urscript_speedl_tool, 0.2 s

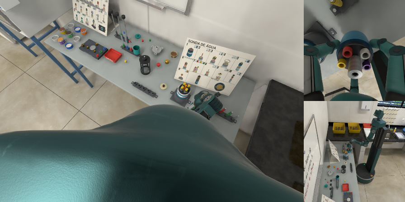R 279 765 286, 0 100 0, -16 0 -99, 74, tips 0 -44 152, 39 23 152, -40 23 152. Base. Head 15 67. Camera 1688, 0 92 40, 100 0 0

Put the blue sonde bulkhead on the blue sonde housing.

speedl(in_tool([-0.033, -0.058, -0.159, -0.03, 0.02, -0.65]), a=5)
rq_move(153)
set_thumb([0.000, 0.000, 0.000])
set_index([0.000, 0.000, 0.000])
set_middle([0.000, 0.000, 0.000])
set_base([0.000, 0.000, 0.00])
set_head([0.00, 0.00])
